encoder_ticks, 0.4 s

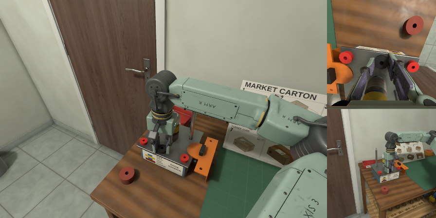R joints 37 107 -78 119 -70 92 -98, 588 176 105, 0 0 -100, -4 100 0, 33. Torso joints 618. Base. Head 22 35. Camera 238 33 544, 76 30 -58, 37 -93 0
2466,3260,1163,3404,1256,3098,936,33,618,0,0,2048,2295,2451

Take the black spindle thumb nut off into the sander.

2466,3259,1161,3406,1254,3097,936,46,618,0,0,2048,2294,2451
